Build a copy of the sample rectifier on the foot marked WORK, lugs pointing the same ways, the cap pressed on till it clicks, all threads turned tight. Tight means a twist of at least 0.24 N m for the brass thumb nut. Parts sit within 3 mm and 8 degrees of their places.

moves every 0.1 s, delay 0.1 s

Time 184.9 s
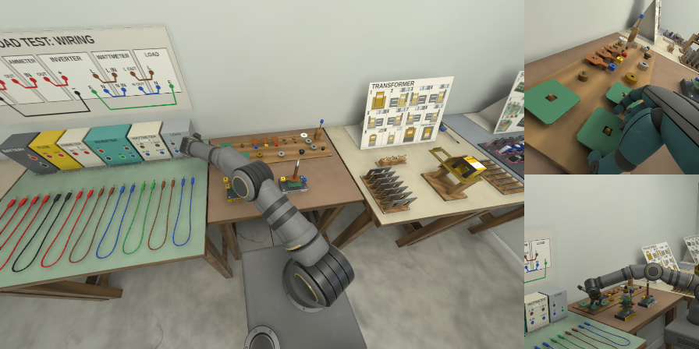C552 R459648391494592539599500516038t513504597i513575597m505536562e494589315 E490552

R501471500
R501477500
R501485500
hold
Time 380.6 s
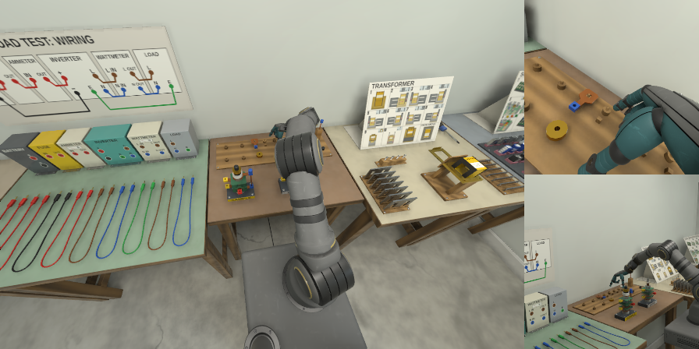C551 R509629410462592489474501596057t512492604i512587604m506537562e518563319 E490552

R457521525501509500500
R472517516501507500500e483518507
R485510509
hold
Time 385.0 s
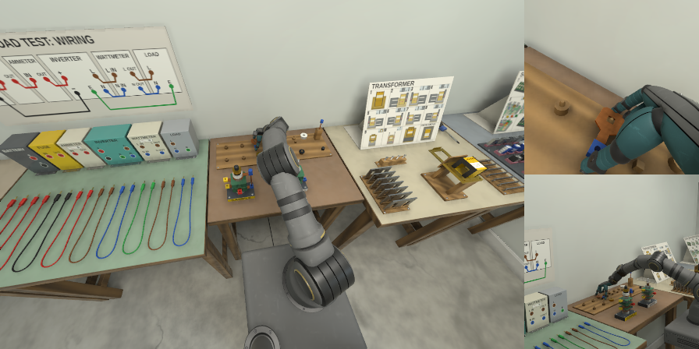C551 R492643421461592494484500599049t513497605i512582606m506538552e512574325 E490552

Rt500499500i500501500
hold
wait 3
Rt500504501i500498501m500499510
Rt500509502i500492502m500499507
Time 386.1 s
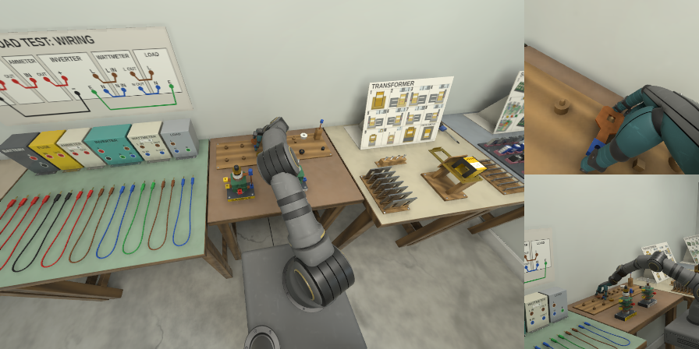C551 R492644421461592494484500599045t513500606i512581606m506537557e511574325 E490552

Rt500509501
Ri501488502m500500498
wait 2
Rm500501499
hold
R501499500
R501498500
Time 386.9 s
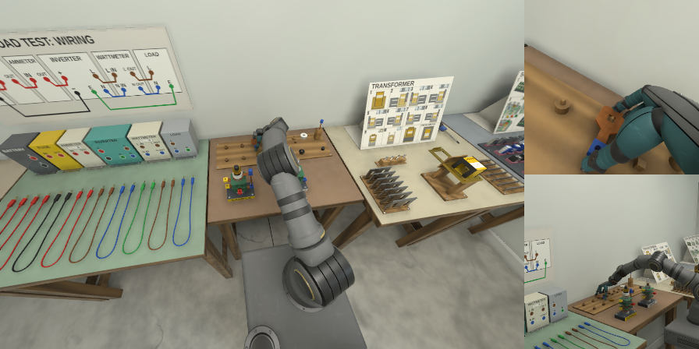C551 R492644421461592494484500599047t513500605i513581606m506538553e511574325 E490552

R501497500
hold
R500498500
hold
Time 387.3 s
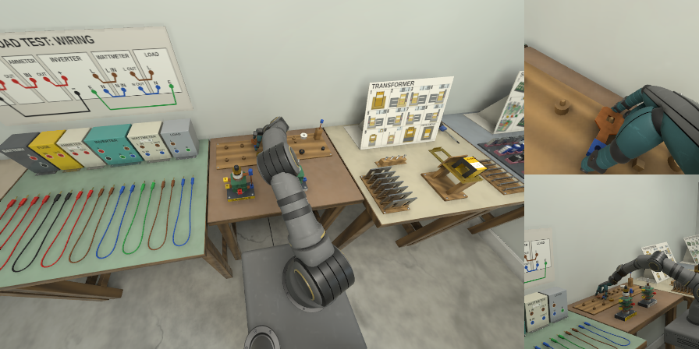C551 R492643421461592494484500599047t513499605i513580606m506538553e512574325 E490552

hold
hold
R501501500t501505501i500495501
R501503500t500499500i500501500
hold
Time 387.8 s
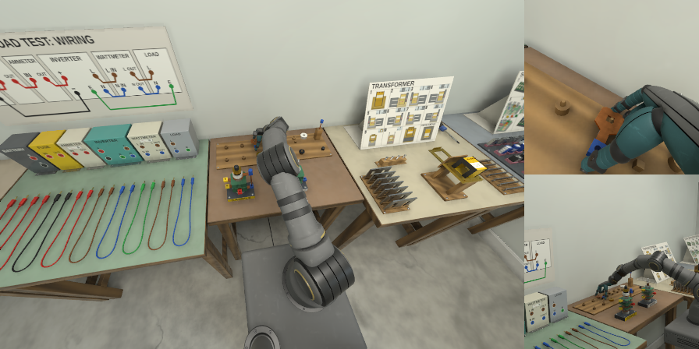C551 R492643421461592494484500599048t513498605i513581606m506538553e512574325 E490552

Rt500499500i500501500
Ri500501500
hold
hold
hold
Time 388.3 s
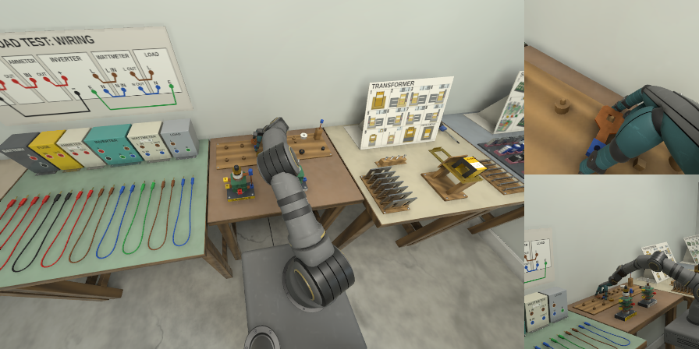C551 R492644421461592494484500599051t513496605i513583606m506538553e512574325 E490552

Ri500499500
hold
Rt499501500
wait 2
R500500500500499500500
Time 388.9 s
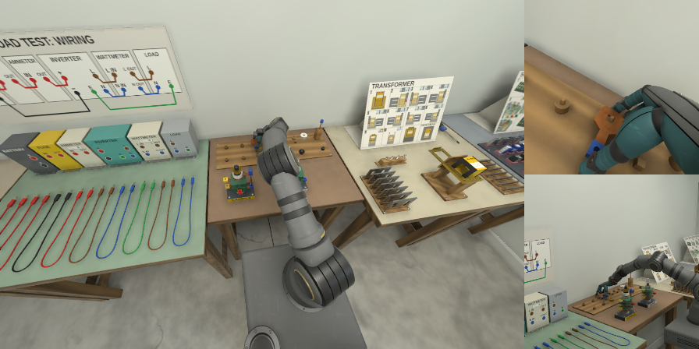C551 R492644421461592494484500599051t512496605i514581606m506538553e512574325 E490552

R500500500500498500500t500503501
Ri499502499
R500500500
hold
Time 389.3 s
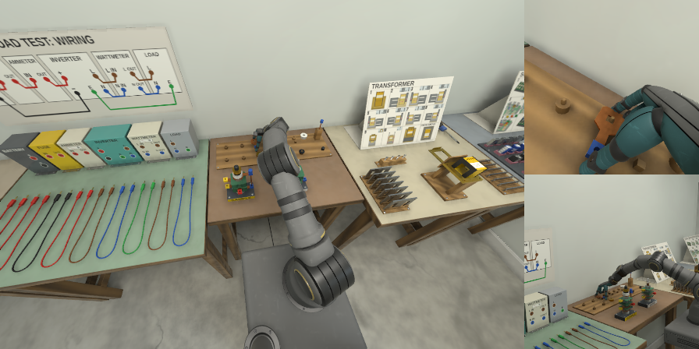C551 R492644421461592493482500598052t512495605i513582606m506538553e512574325 E490552

Rt500505500i500502499
hold
Rt500504500
hold
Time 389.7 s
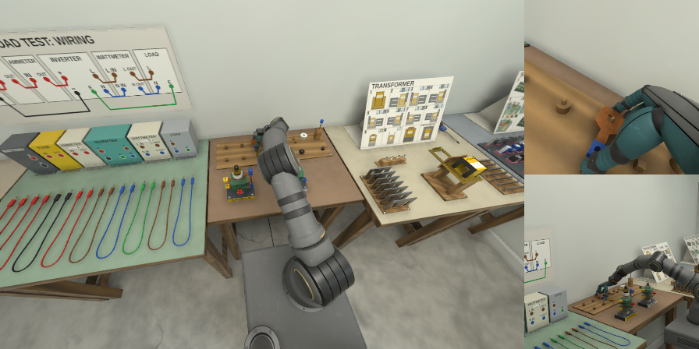C551 R492644421461592493482500598049t513498605i513582606m506538553e512575325 E490552

Ri500502499
Rt500503501m500499509
Rt500508501i500495501m500499508
Rt501513501i500490502m500500504
Rt501515501i500488502m500500497
Rm500500497
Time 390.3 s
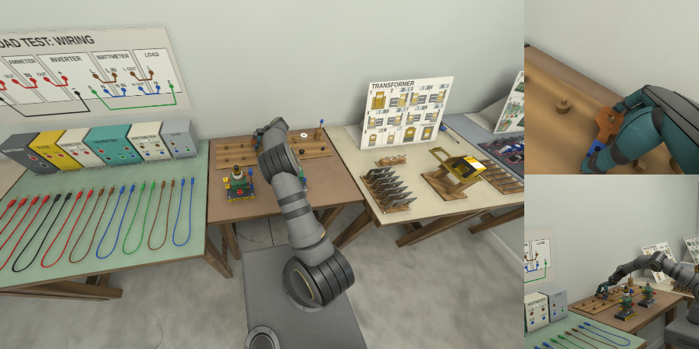C551 R492644421461592493482500598047t513499605i513581606m506537560e512575325 E490552

Rt500513501m500500497
Rm500500497
hold
hold
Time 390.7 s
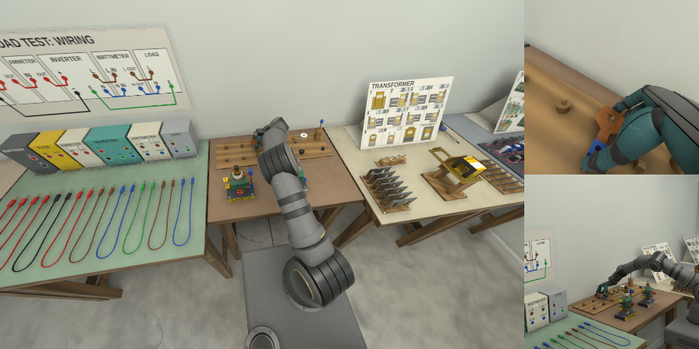C551 R492644421461592493482500598046t513500605i513581606m506537555e512575325 E490552

Rm500501498
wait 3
R500498500
R500497500
hold
hold
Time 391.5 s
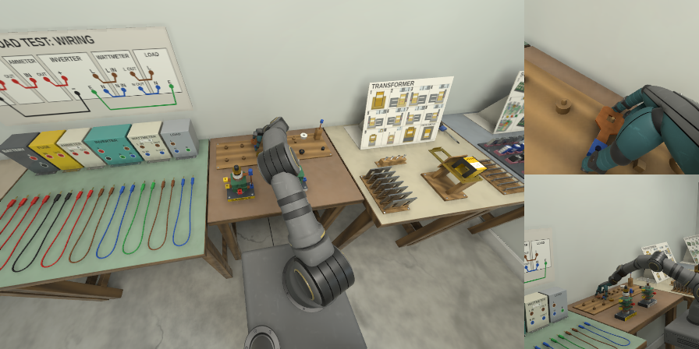C551 R492643421462592493482500598046t512500605i513581606m506538553e512574325 E490552

hold
hold
hold
R501501500t500508501i500492502
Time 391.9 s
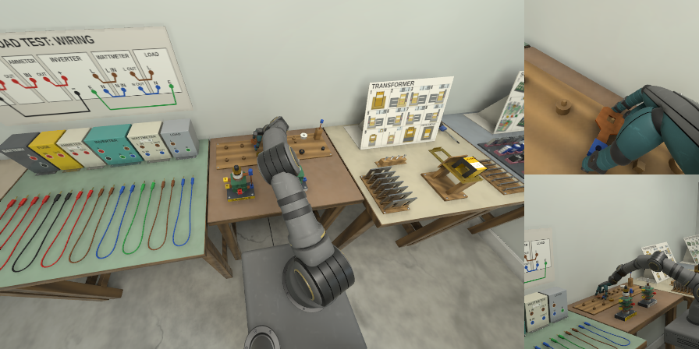C551 R492643421462592493482500598046t512500605i513581606m506538553e512574325 E490552

R501502500t500502500i500498500
R501503500t500499500i500501500
Rt500499500
Rt500499500i500502499
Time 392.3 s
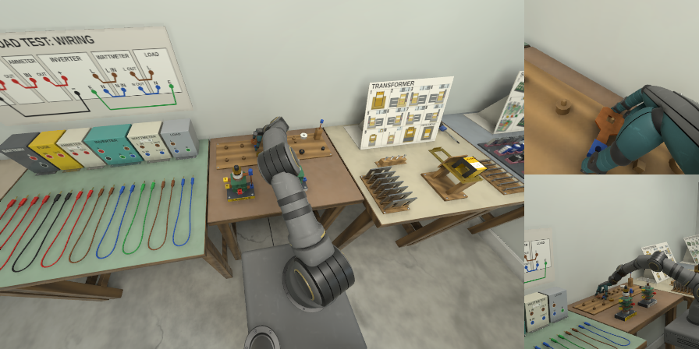C551 R492644421461592493482500598049t512498605i513582606m506538553e512575325 E490552

hold
Rt500499501i500501500
Ri500502500
Ri500503499
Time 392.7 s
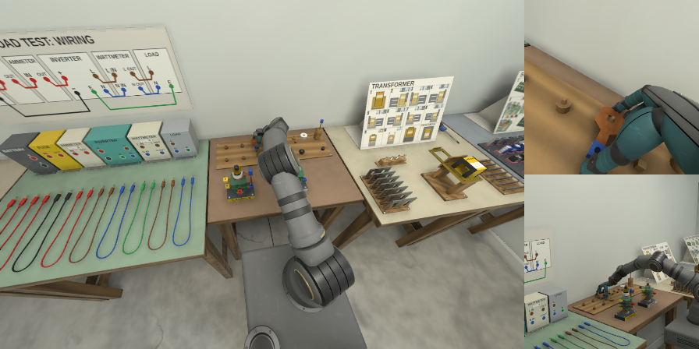C551 R492644421461592493482500598052t512495605i513583606m506538553e512575325 E490552

hold
Rt500502501i500501500
Rt500501500i500499500
Ri500497501
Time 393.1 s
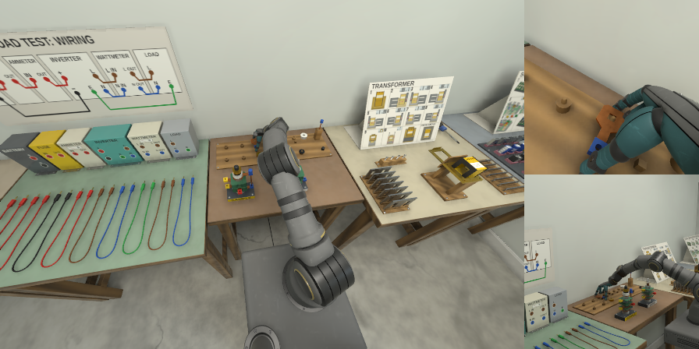C551 R492644420462592493482500598053t512495605i513585605m506538553e512575325 E490552

R500499500
hold
R500499501500499500500t501502501i500497501
R500499502500498500500t500501501
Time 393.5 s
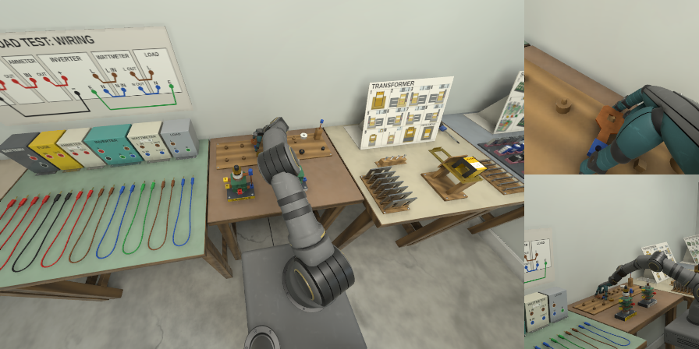C551 R492644421462592493482500598051t512496605i513583606m506538553e512575325 E490552

hold
hold
Rt500503501
hold
hold
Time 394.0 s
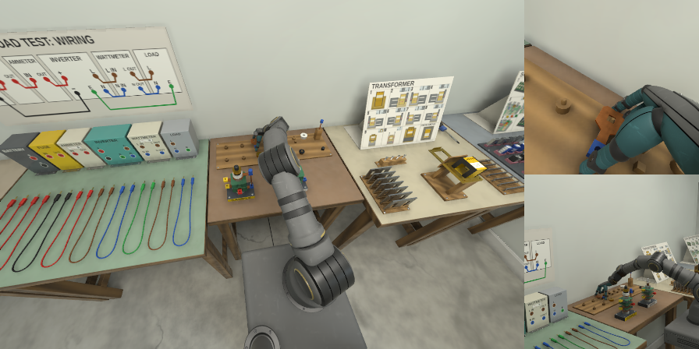C551 R492644421462592493480500598052t513495605i513582606m506538553e512575326 E490552

Rm499499509
Rt500509502i500493502m500499507
Rt500514502i500488502m500500503
Rm500500497
Rm500500497
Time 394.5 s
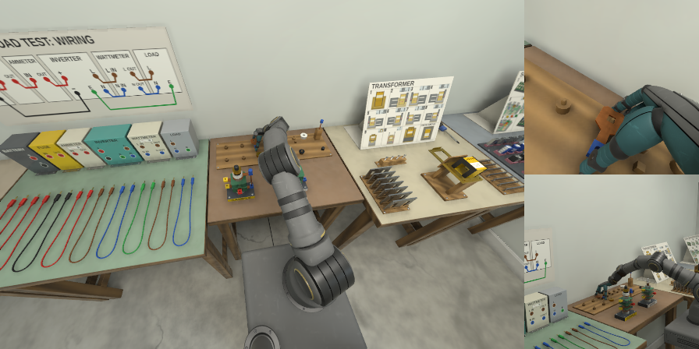C551 R492643421462592493480500598049t513497605i513581606m506537559e512575326 E490552

Rm500500497
hold
Rt500510502m500500498
hold
Rm500500498
hold
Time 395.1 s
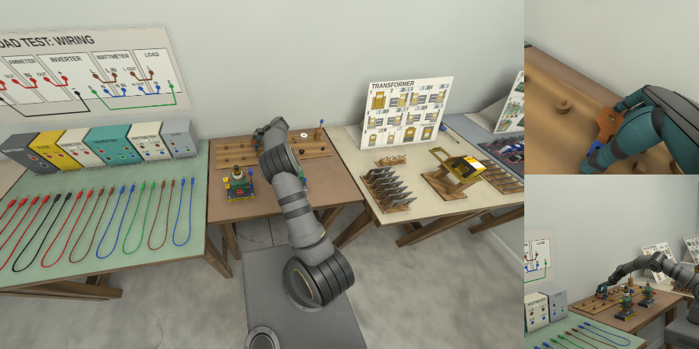C551 R492643421462592493480500598049t512496605i513580606m505537554e512575326 E490552

hold
R500500500
R500498500
hold
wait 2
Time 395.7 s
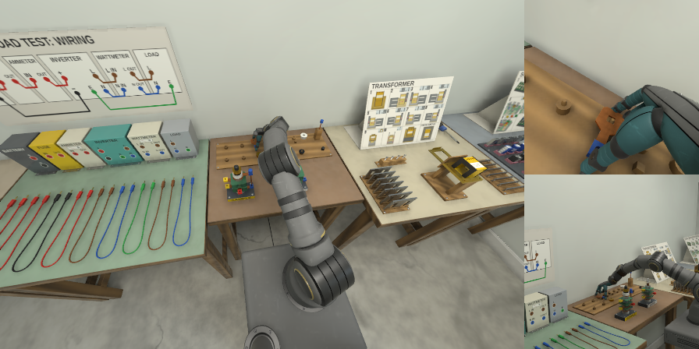C551 R492643421462592493480500598049t512497605i513580606m505537553e512575326 E490552

R501499501
hold
hold
hold
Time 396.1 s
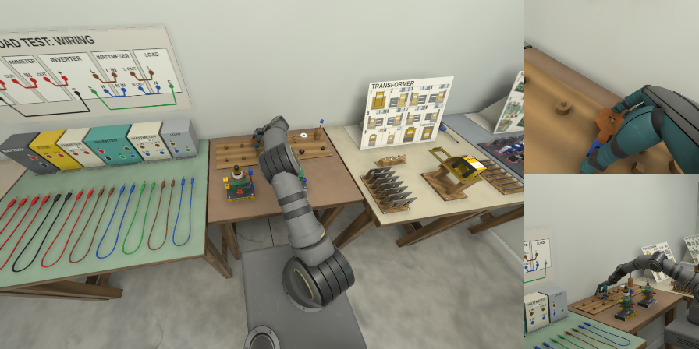C551 R492643421462592493480500598049t512497605i513580607m505537553e512575326 E490552

R500501500t500506501i500495501
R500503500t499500500i500501500
Rt500499500
Rt500499500
hold
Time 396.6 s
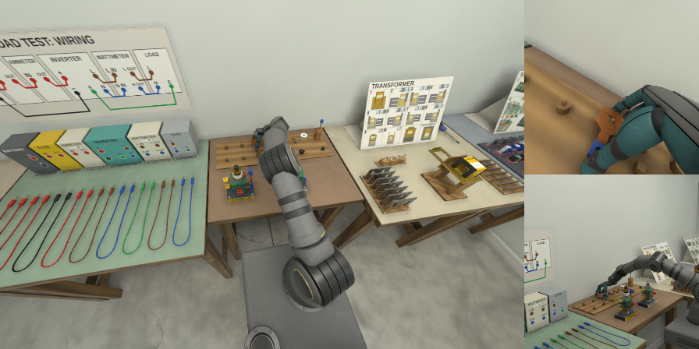C551 R492644421462592493480500598052t512494605i513582606m505537553e512575326 E490552

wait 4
R501500500499499500500t500502500
R501500500499498500500
hold
hold
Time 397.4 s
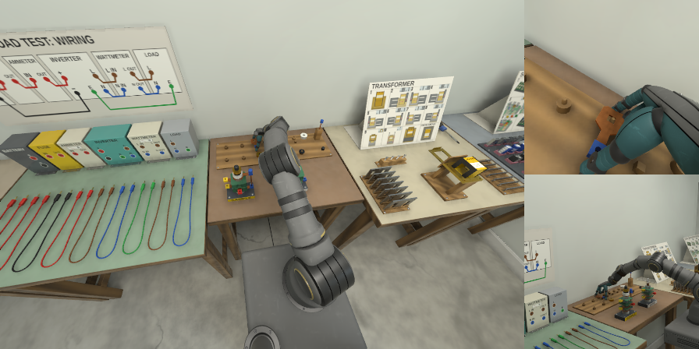C551 R492644421462592491479500598050t512496605i513582606m505537553e513576326 E490552

hold
Rt501502501i500501500m500500509
Rt501507501i500496501m500500508
Rt501512502i500490502m500500504
Rt500514501i500487502m500500497
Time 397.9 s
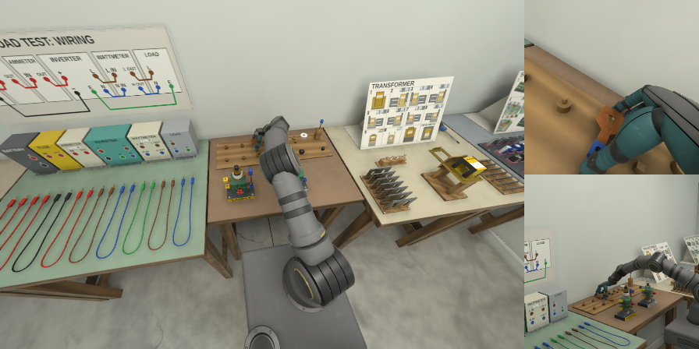C551 R492644421462592491478500598049t513498605i513582606m506537560e513576326 E490552

Rm500500497
Rm500500497
Rm500500497
hold
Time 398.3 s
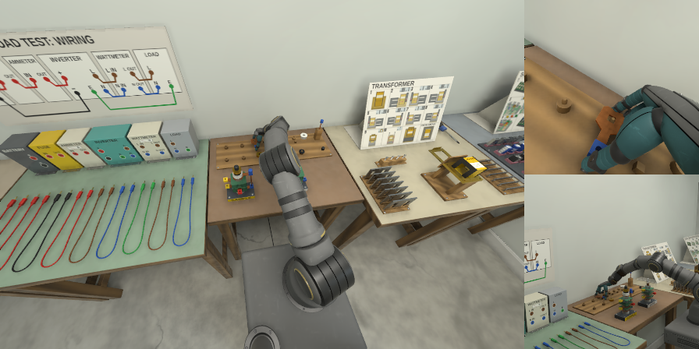C551 R492644421462592491479500598046t513499605i513580606m506537556e513576326 E490552

hold
Rm500501498
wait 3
R500499500
R500497500
hold
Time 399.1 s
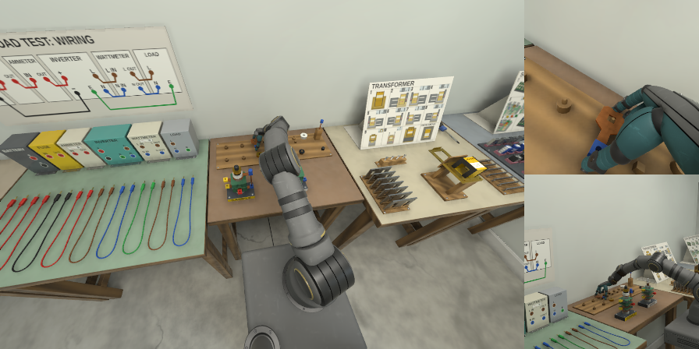C551 R492643421462592491479500598047t513499605i513580606m506538553e513576326 E490552

hold
hold
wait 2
R501501500t500505501i500495501
R501502500t501500500i501500500
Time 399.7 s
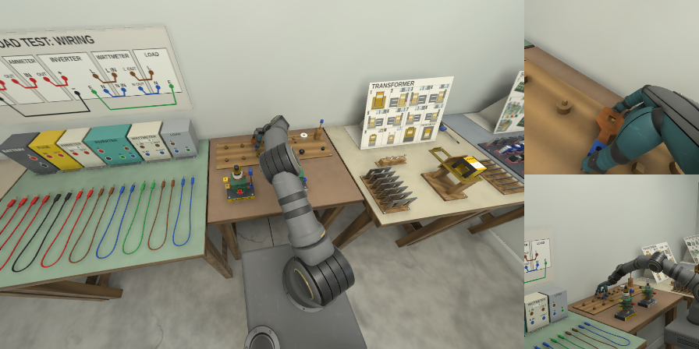C551 R492643421462592491478501598047t512499605i513580606m506538553e513575326 E490552

R501503500t500499500i500501500
Rt500499500i500501500
Rt500498500i500501499
hold
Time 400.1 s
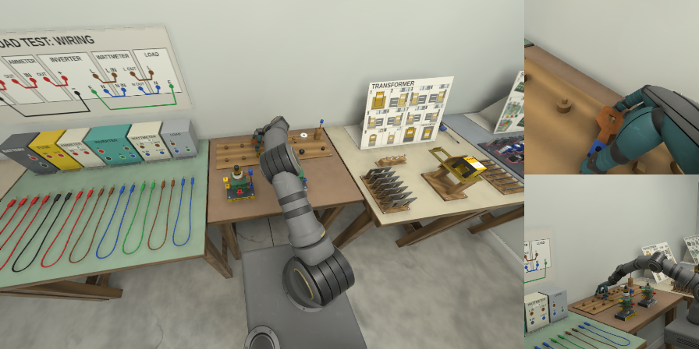C551 R492644421462592491479500598051t512497605i513583606m506538553e513576326 E490552

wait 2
Ri500502499
Rt499502500i499502499
Ri499503499
Rt499503501
Rt500503501
hold
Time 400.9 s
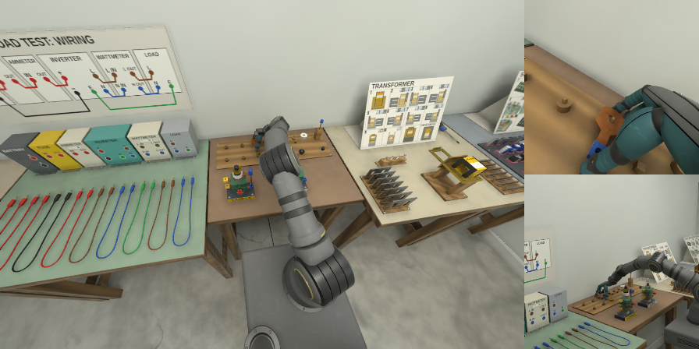C551 R492644421462592491479500598052t512495605i513583606m506538553e513576326 E490552

Ri500502499
hold
R501500500500498500500
R501499500501497500500t500503500
hold
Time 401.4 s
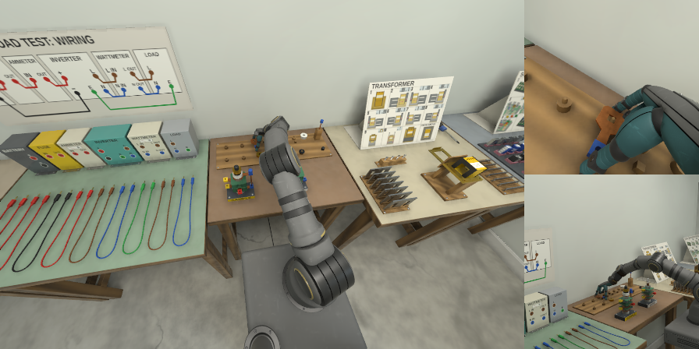C551 R492644421462592491477500597051t512496605i513583606m506538553e513576327 E490552

R501500500500498500500
Rt500502500
hold
hold
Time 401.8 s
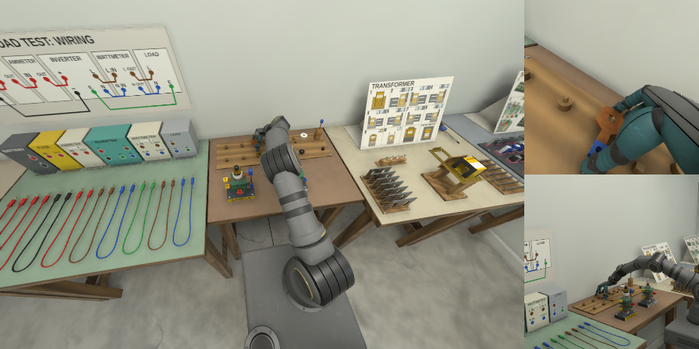C551 R492644421462592490475500597050t512498605i513583606m506538553e514576327 E490552

Ri500502499
Rt500503501m500499509
Rt500507501i500496501m500499508
Rt500512501i500490502m500500504
Rt500514501i500487502m500500498
hold
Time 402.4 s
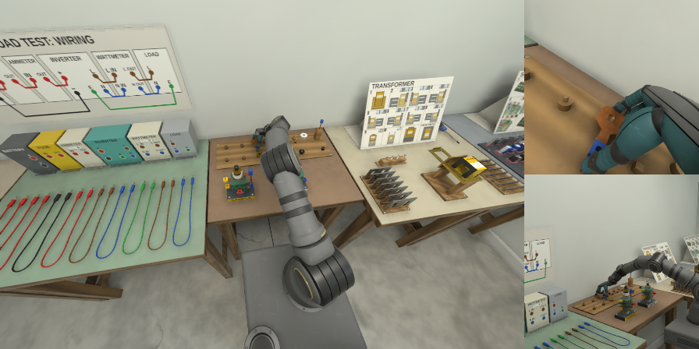C551 R492644421462592490475500597047t512499605i513581606m506537560e514576327 E490552

Rt501513501m500500497
Rm500500497
Ri500490502
hold
Rt500513501m500501498
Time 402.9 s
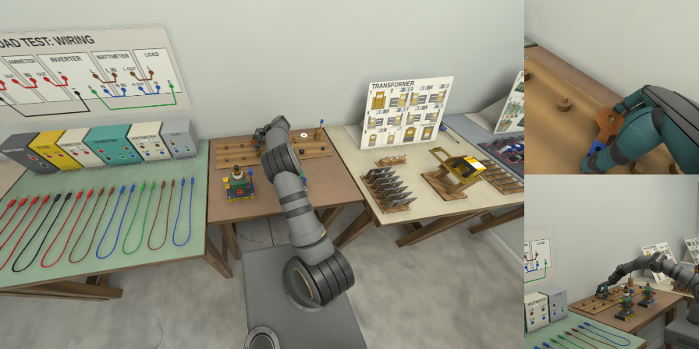C551 R492644421462592490475500597047t513499605i513580606m506537555e514576327 E490552

hold
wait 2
R500498499
R500497499
hold
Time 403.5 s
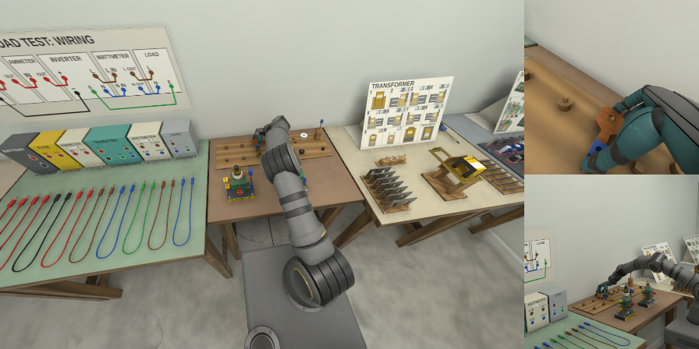C551 R492643421462592490475500597047t513499605i513580606m506538553e513576327 E490552

hold
hold
hold
hold
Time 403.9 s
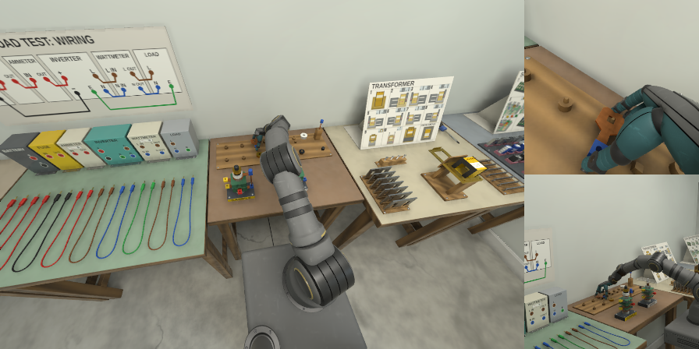C551 R492643420462592490475500597047t513499605i513580606m506538553e513576326 E490552

R501501500t500507501i500495501
R501502500t500501500i500499500
Rt500499500i500501500
R501502500t500499500i500502499
Rt500498500
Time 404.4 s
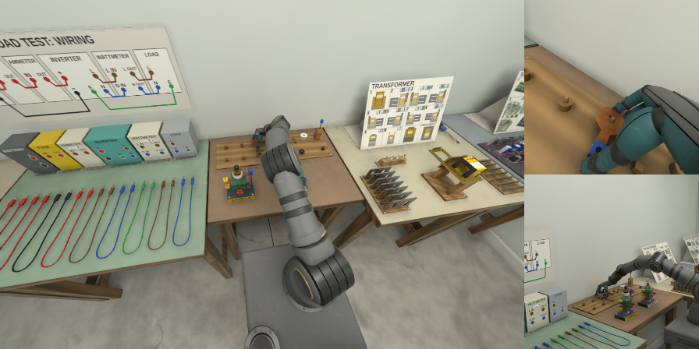C551 R492644421462592490475500597050t512497605i513582606m506538553e514576327 E490552

Ri500502499
hold
R500500500
Ri499503499
Rt500501501
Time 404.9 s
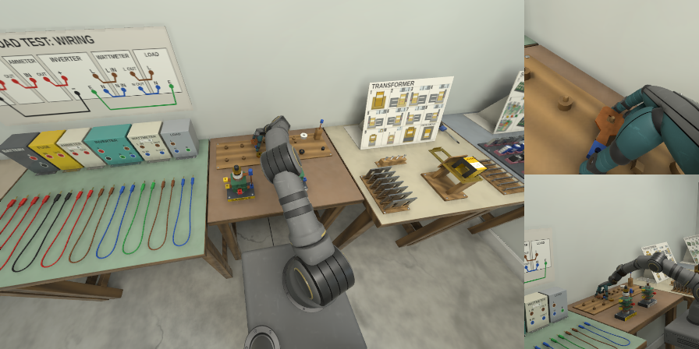C551 R493644421462592490475500597052t512495605i513582606m506538553e514576327 E490552

Rt500502501
Ri500503499
hold
Rt500503501
hold
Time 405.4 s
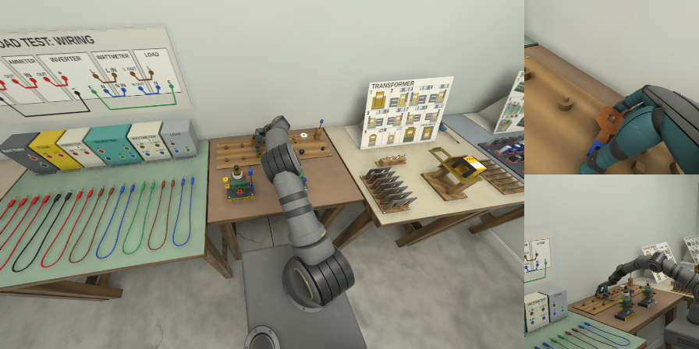C551 R492644421462592490475500597052t513495605i513584606m506538553e513576327 E490552

R501500500500499501500t500503501
R501500500500498501500
hold
hold
hold
